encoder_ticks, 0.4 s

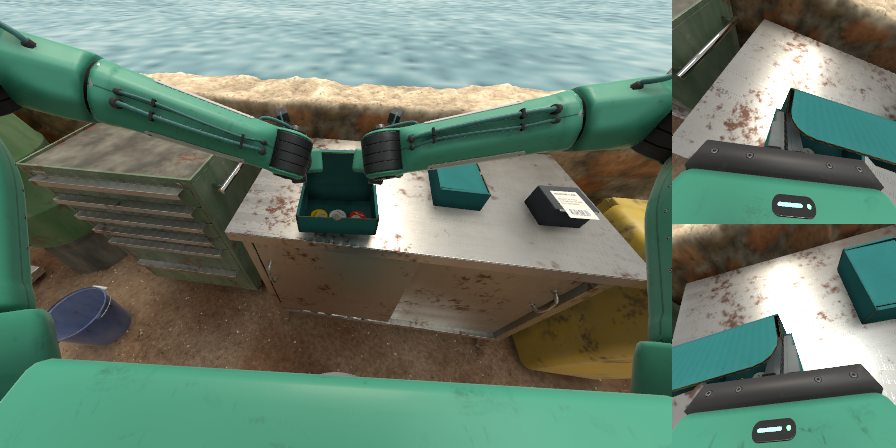R joints 111 26 -112 114 52 -77 105, 644 -77 1079, 75 -8 -66, -13 -99 -3, 2. L joints 121 28 -124 117 53 -67 110, 642 121 1077, 75 8 -65, 14 -99 4, 2. Torso joints 647. Base. Head 3 49. Camera 134 4 1435, 65 3 -76, 5 -100 0
3308,2342,778,3343,2642,1171,3247,2,3420,2365,634,3382,2650,1281,3302,2,647,0,0,2048,2081,2603

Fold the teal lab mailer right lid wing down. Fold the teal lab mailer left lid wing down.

3259,2312,701,3443,2361,1046,3442,0,3333,2351,603,3481,2343,1107,3498,0,646,0,0,2048,2081,2603
